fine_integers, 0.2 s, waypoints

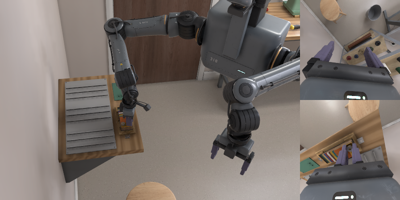R 389 -320 64, -1 0 -100, 89 46 -1, 17. L 584 219 413, 0 0 -100, 0 100 0, 94. Base. Camera 1282 328 1331, -60 -37 -71, -56 83 5
38893,-32038,6376,-16319,-26688,44,1712,58425,21947,41256,10,-31405,2,9400,0,0,0

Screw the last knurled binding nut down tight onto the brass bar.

38880,-32032,6374,-19670,-24446,28,1338,58423,21943,41245,8,-31404,2,9400,9,19,9
